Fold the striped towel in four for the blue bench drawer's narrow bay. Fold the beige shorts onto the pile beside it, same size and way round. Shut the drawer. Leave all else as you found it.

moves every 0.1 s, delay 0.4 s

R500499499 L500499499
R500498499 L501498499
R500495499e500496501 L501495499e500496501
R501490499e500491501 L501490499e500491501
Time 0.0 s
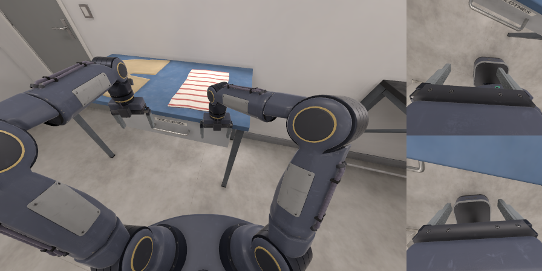C548 R518623359500600500600500501110e558541296 L435600354500600500600500501110e427537276

R501486499e500486501 L500486499e500485501
R500482499e499482501 L500482499e500481501
R500478499e499479501 L500477499e500479501
R500474500e500478500 L501473499e500478501
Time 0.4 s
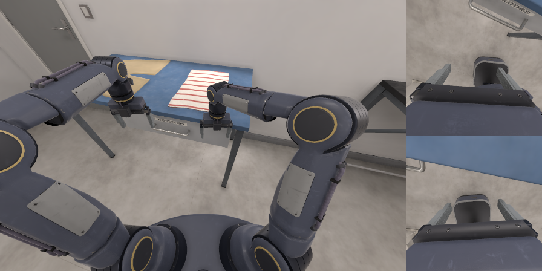C548 R518623359500600500600500501110e558541296 L436600354500600500600500501110e427537276

R501472500e500478499 L501472499e501478501
R501474499e500478500 L501475499e501478501
R501477498e500478500 L500477499e500478501
R501479499e500479501 L500479499e500479501
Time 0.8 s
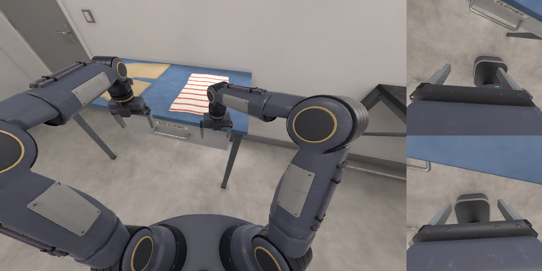C548 R518622359500600500600500501110e558541296 L435600354500600500600500501110e427537276

R500478499e500479501 L500478499e500479501
R500477499e500479501 L501477499e500479501
R500479499e499479501 L501478499e500479501
R501478499e499479501 L501477499e500478501
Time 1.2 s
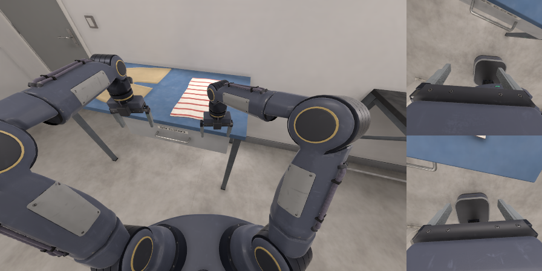C548 R518621359500600500600500501110e558541295 L435599354500600500600500501110e427537276

R500479499e500479501 L500479499e500479501
R501478499e500479501 L500478499e500479501
R501479499e499479501 L500479499e500479501
R500477499e499478500 L501477499e501478501
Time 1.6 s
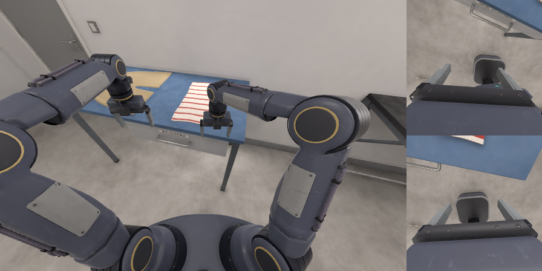C548 R518621359500600500600500501110e558540295 L436599354500600500600500501110e427537276

R500478499e500479501 L501478499e500479501
R501478499e500479501 L501478499e500479501
R501478499e500479501 L500477499e500479501
R500477499e500479501 L500477499e500479501
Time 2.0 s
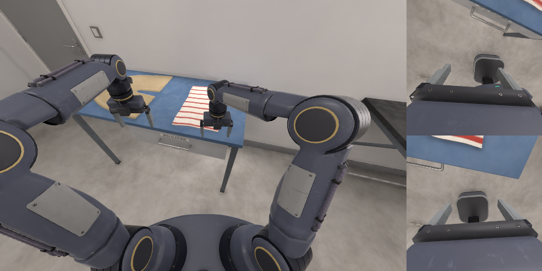C548 R518621359500600500600500501110e558540295 L435599354500600500600500501110e427537276

R500478499e500479501 L501478499e500479501
R501478499e499479501 L501478499e501478501
R501479499e499478501 L501479499e501478501
R500478499e499479501 L500478499e500479501
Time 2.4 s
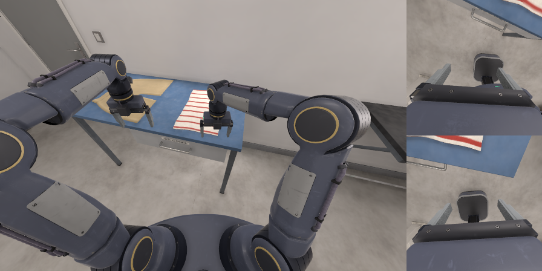C548 R518621359500600500600500501110e558541295 L435599354500600500600500501110e427537276

R500478499e500479501 L500478499e500479501
R500477499e500479501 L501477499e500479501
R501479499e500479501 L501479499e500479501
R501483499e499480502 L500483499e500479501
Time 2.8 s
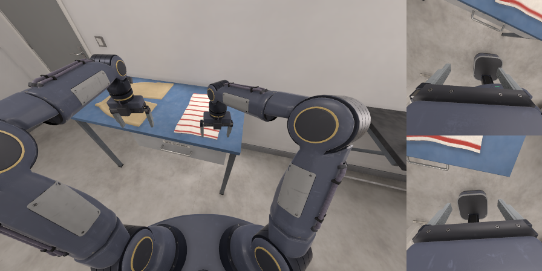C548 R518622359500600500600500501110e558541295 L435599354500600500600500501110e427537276

R501488499e499483502 L500487499e500482501
R500492499e499489502 L501491499e500489501
R500496499
hold
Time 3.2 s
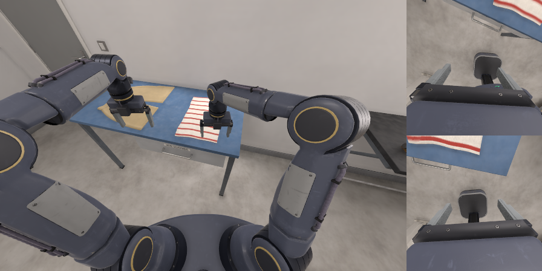C548 R518622359500600500600500501110e558541296 L435600354500600500600500501110e427537276

R501498499
hold
hold
B499501500
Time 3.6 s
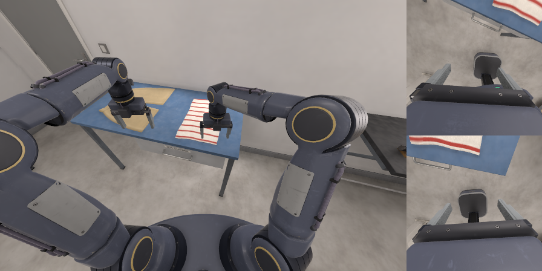C548 R518623359500600500600500501110e558541296 L435601354500600500600500501110e427537276

B496505497
B490513492
B482522486
B475531481
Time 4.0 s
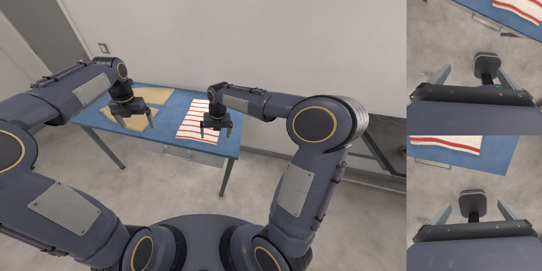C548 R518623359500600500600500501110e558541296 L435601354500600500600500501110e427537276

B470538477
B466544474
B462549471
B459554468
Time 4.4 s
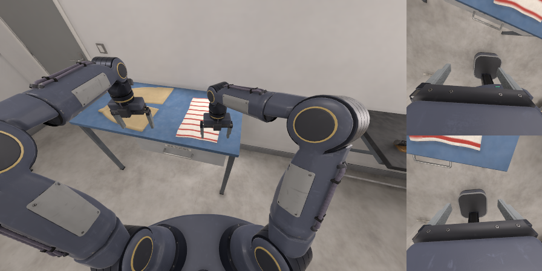C548 R518623359500600500600500501110e557541295 L435600353500600500600500501110e427537275

B459555467
B458555467
B459553468
B462549471
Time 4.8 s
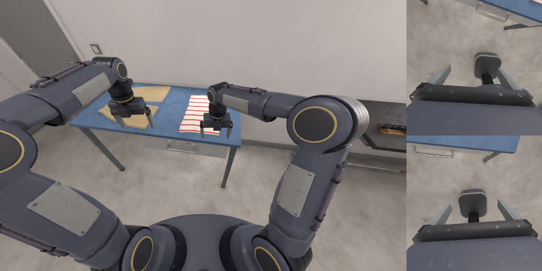C548 R518623359500600500600500501110e558541296 L435600354500600500600500501110e427537276

B465545473
B471537478
B476531481
B483521487
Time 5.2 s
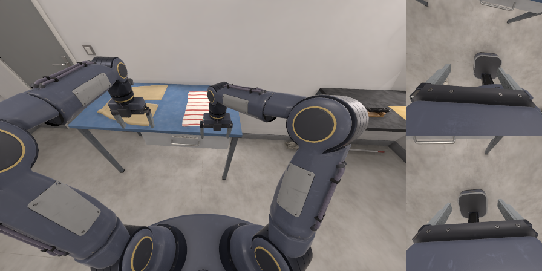C548 R518623359500600500600500501110e558541296 L435600354500600500600500501110e427537276

B489513492
hold
hold
hold
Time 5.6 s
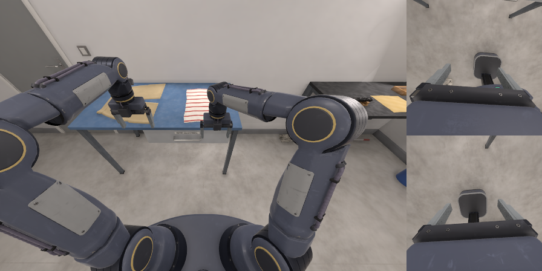C548 R518623360500600500600500501110e559541296 L436601354500600500600500501110e428537277

hold
hold
hold
hold
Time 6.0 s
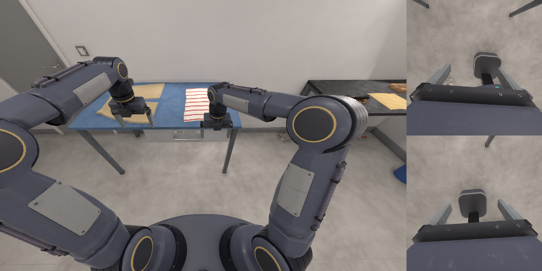C548 R518623359500600500600500501110e558541296 L436601354500600500600500501110e427537276

L504506500500493500497
L506512501500485500494
L507515501501482500500
L507514501501482499495
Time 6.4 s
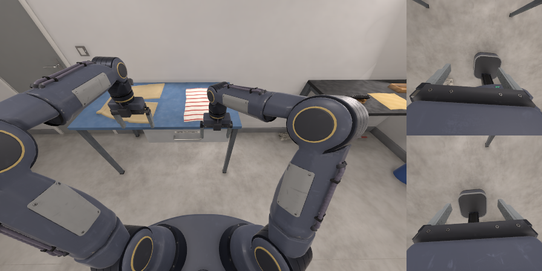C548 R518623359500600500600500501110e558541296 L435600354500600500600500501110e427537276

L507514501501482499500
L507515501501482500500
L507515501501483500500
L508515501500482499494
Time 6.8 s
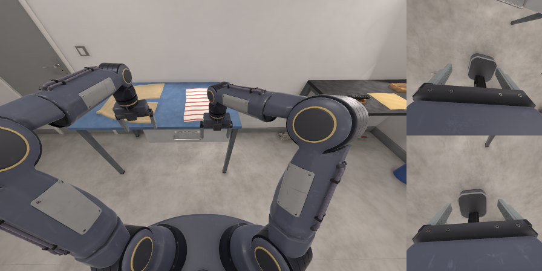C548 R518623359500600500600500501110e558541296 L438606355501600501597499524101e428537277

L507514501500483499500
L507514501501483500500
L507514501501482500500
L507515501501482500495
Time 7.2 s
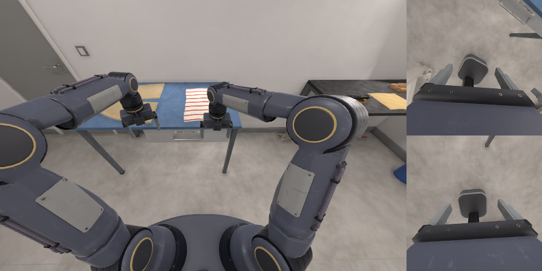C548 R518623359500600500600500501110e558541296 L441613356501600501587498549095e429537279

L507515501501482499500
L507515501501483499497
L507515501501482499500
L508515502500482500497
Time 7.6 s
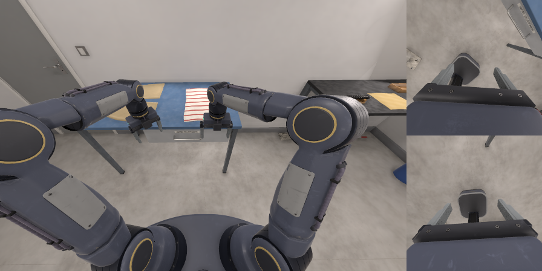C548 R518623359500600500600500501110e558541296 L443620357501600502572498570090e431538281

L508515501500482500500
L507514501501482500497
L507514501501482499500
L507515501501482499497
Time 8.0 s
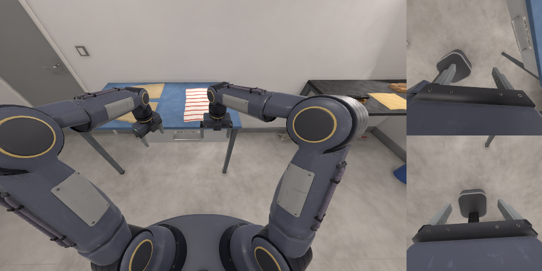C548 R518623359500600500600500501110e558541296 L446626358501600503551497586084e433538284

L506515502501482500500
L506514501501483500497
L507515501501483500500
L507514501501483499500
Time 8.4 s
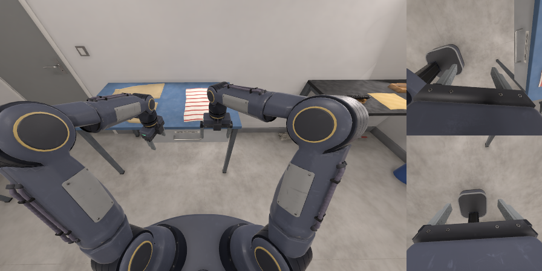C548 R518623359500600500600500501110e558541296 L449633358501600504527496596078e435539287

L504508500500489499500
L502502499
hold
hold
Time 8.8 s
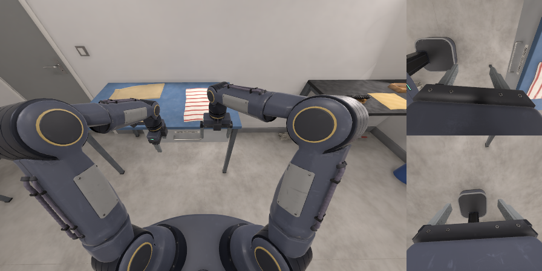C548 R518623359500600500600500501110e558541296 L452639359500600505502495600075e438540290

hold
hold
hold
L500498498
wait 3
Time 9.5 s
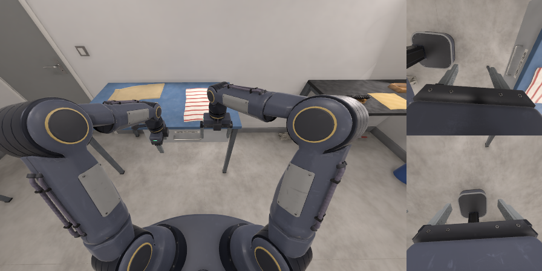C548 R518623359500600500600500501110e558541296 L452640359500600505499495600075e439540291

L504515510505500500497
L508530520509500501494
L509538525510500501500
L509535526511500500491
